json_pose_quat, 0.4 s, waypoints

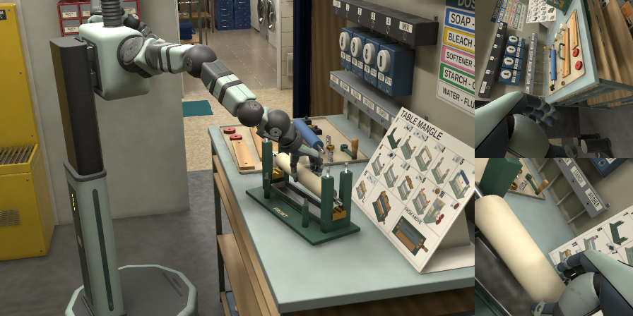R 320 -717 968, -1 1 -100, 100 -2 -1, 36, tips 13 14 104, 16 63 105, 3 63 105, -10 63 102. L 353 325 1109, 39 9 -92, -41 91 -8, 40, tips 12 -13 104, 18 -66 106, 4 -65 105, -11 -66 102. Base. Camera -529 -1874 1605, 45 81 -38, 87 -50 -3
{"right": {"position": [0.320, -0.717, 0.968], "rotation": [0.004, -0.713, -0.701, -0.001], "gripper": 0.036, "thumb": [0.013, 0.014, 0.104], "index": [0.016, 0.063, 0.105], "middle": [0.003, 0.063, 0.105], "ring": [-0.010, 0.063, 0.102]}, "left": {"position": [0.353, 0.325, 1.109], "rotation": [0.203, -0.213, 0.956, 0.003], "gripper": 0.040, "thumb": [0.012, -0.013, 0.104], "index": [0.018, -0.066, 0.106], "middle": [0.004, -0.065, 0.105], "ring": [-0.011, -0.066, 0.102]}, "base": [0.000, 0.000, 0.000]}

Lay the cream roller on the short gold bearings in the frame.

{"right": {"position": [0.320, -0.715, 0.964], "rotation": [-0.008, -0.698, -0.716, 0.005], "gripper": 0.021, "thumb": [0.015, 0.045, 0.094], "index": [0.017, 0.046, 0.100], "middle": [0.003, 0.053, 0.102], "ring": [-0.011, 0.060, 0.101]}, "left": {"position": [0.352, 0.325, 1.109], "rotation": [0.203, -0.213, 0.956, 0.002], "thumb": [0.012, -0.014, 0.105], "middle": [0.004, -0.065, 0.106]}}
